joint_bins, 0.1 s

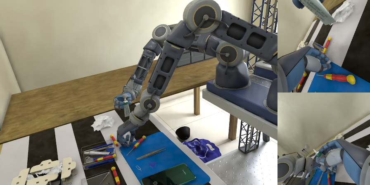R joints -113 -78 -133 99 -118 -55 119, 700 -205 815, 0 99 11, 100 0 0, 16, tips 12 25 104, 20 54 105, 5 55 105, -8 36 47. L joints -27 53 -3 100 -2 -10 5, 739 -125 685, 1 0 -100, -92 40 0, 6, tips 13 -30 105, 20 -48 105, 6 -49 105, -8 -34 53. Torso joints 411. Camera 916 557 1225, -31 -85 -42, -91 39 -11

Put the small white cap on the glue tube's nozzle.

128 128 128 128 128 128 128 4 128 128 128 128 128 128 128 128 128 128 128 128 128 127 128 128 128 129 128 0 128 128 128 128 128 128 128 128 128 128 127 127 128
